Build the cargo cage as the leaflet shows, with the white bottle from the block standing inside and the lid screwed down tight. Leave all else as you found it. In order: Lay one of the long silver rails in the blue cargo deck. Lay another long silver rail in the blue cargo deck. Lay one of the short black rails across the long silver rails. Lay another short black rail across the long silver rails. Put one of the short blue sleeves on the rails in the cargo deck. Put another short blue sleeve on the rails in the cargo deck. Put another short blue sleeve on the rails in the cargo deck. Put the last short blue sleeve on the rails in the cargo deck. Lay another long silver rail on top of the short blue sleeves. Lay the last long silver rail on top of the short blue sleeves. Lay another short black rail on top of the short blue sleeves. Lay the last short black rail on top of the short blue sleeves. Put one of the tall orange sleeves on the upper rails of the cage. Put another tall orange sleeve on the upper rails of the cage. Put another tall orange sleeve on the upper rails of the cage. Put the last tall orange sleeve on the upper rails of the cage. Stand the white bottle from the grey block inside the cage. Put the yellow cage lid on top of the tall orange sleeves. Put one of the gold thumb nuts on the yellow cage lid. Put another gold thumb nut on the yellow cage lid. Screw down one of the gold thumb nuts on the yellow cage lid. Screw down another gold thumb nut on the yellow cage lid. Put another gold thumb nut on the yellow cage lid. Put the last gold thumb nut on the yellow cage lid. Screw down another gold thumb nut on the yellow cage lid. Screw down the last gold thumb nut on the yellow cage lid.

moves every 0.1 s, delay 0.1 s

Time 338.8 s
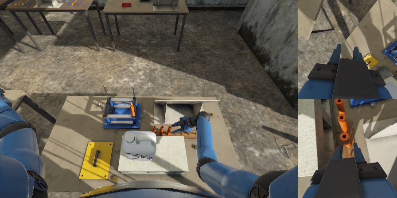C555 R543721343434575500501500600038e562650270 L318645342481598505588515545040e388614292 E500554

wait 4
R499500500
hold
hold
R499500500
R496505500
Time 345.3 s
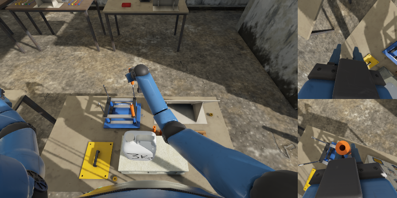C555 R473656404468575557587500550025e527629301 L318645342481598505588515545040e388614292 E500554

R500504500499501500500
R500502500
R500501500
R501501499
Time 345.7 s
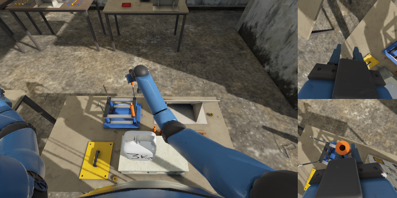C555 R473658404468576557587500549025e527629301 L318645342481598505588515545040e388614292 E500554

R501502499
R500503500
R500503500
R500504500
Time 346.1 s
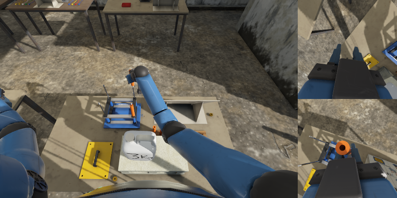C555 R473659404468576557587500549025e527629301 L318645342481598505588515545040e388614292 E500554

R500505499
R500504499
hold
hold
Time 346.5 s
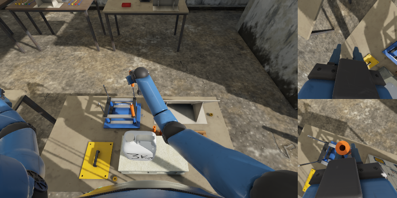C555 R473661404468576557587500549025e527629300 L318645342481598505588515545040e388614292 E500554

hold
R500505500
R500511500
R501518499
R501523499
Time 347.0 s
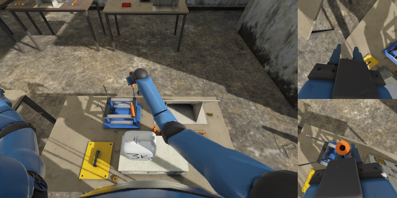C555 R473664404468576557587500549025e527630300 L318645342481598505588515545040e388614292 E500554

R500530500
R500535500
R500537499
R500536499
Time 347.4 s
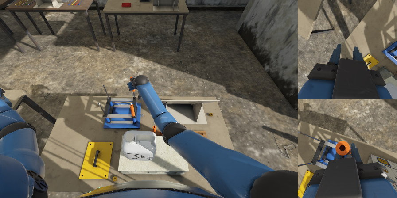C555 R473677404468576556587500549025e527630300 L318645342481598505588515545040e388614292 E500554

R500533500
R501530500
R501525499
R500518499
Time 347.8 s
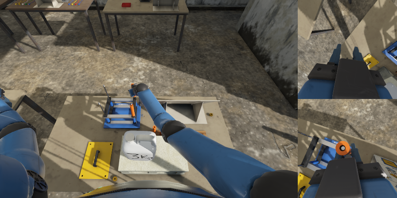C555 R473692404468576557587500549025e526628302 L318645342481598505588515545040e388614292 E500554

R500512499
R500507500
hold
hold
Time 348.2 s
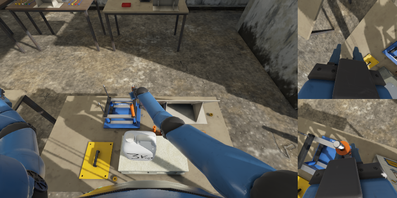C555 R473698404468576557587500549025e525625304 L318645342481598505588515545040e388614292 E500554

hold
hold
R501501499500500500515
R501501499500500500513
hold
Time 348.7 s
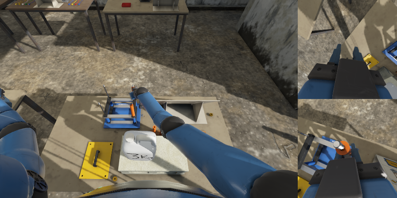C555 R473698404468576557587500549025e525625304 L318645342481598505588515545040e388614292 E500554

hold
hold
hold
R501494498
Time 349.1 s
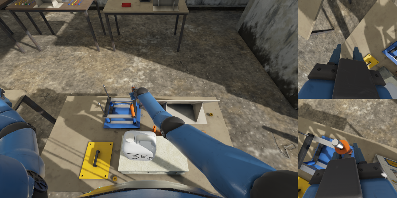C555 R473699404468576557587500549038e525625304 L318645342481598505588515545040e388614292 E500554

R504486493
R506479489500499500500
R507474487
R509469485499499499500
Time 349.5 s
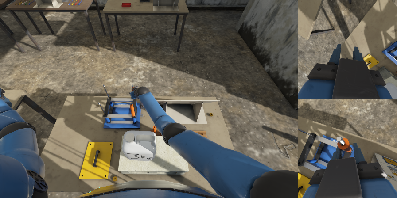C555 R474694401468576556587500549038e528632298 L318645342481598505588515545040e388614292 E500554

R512466482498498497500
R517466479497496496500
R525468475495493495500
R531471474494489495500
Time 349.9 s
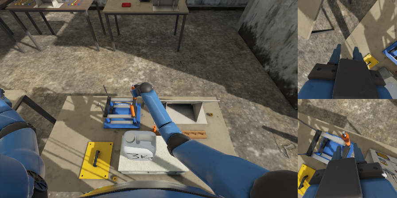C555 R480679394469579553585498552038e533639290 L318645342481598505588515545040e388614292 E500554

R534474475494486496500
R534478476495484498500
R532482478497482498500
R531485480499482497500
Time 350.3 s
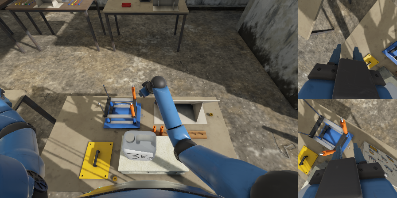C555 R494668382464584541573499568038e540643287 L318645342481598505588515545040e388614292 E500554

R532487481500482497500
R532491481501483496500
R534497482502483495500
R536503483502483495500
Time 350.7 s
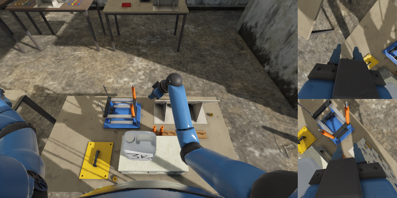C555 R506662375459585531555496583038e547645284 L318645342481598505588515545040e388614292 E500554

R539510483500483494500
R538517481499483495500
R535522479497483498500
R530525478495484502500
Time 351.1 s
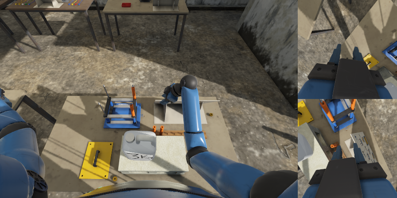C555 R522665367459588523532491594038e553647281 L318645342481598505588515545040e388614292 E500554

R522524479495485506500
R515526480496487509500
R509529481497488512500
R503535483498491512500
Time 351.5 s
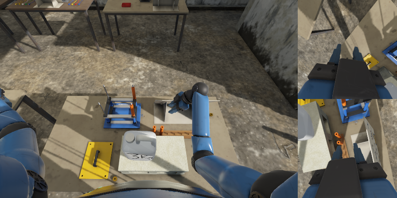C555 R533676357450587506508497600038e558648277 L318645342481598505588515545040e388614292 E500554

R498542487500494511500
R494545489500497509500
R493544490500501506500
R493542491
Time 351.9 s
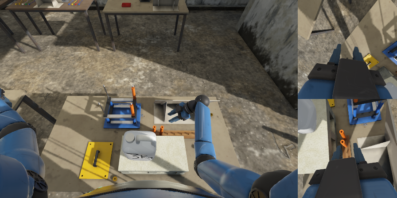C555 R534695350434575497496500600038e560650273 L318645342481598505588515545040e388614292 E500554

R495537492500502500500
R496532492500502499500
R497527492500502498500
R497522493
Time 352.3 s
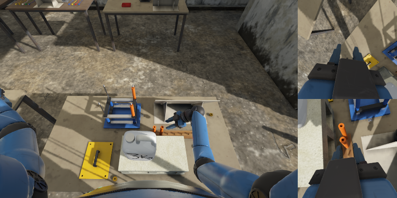C555 R531712346433574499499500600038e559651270 L318645342481598505588515545040e388614292 E500554

R498517494500501499500
R499512496500501499500
R500507497
R500503498
